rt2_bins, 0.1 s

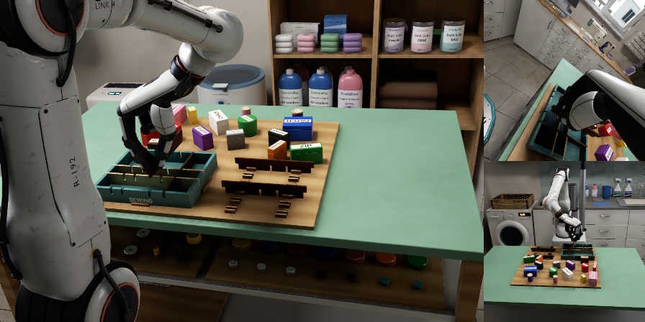R 474 88 99, 2 7 -100, 4 100 7, 0, tips 21 56 176, 33 76 178, 10 76 177, -15 61 79, -31 59 72. Base. Camera -332 -343 559, 84 26 -47, 25 -97 -8

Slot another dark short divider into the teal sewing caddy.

0 128 128 128 128 128 128 255 128 128 128 128 128 128 128 128 128 128 128 128 128 128 128 128 128 128
